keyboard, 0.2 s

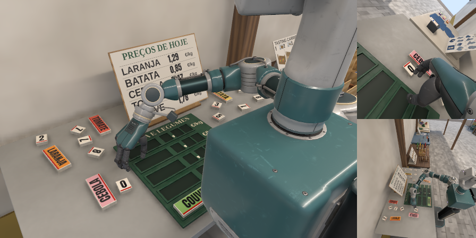R -124 594 605, 1 100 0, -66 0 -75, 53, tips 15 13 124, 24 81 126, 6 81 126, -10 40 66, -22 39 59. Base. Camera 1536, 2 58 82, 100 -3 0

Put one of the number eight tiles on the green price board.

> a41 r1 w25 e17
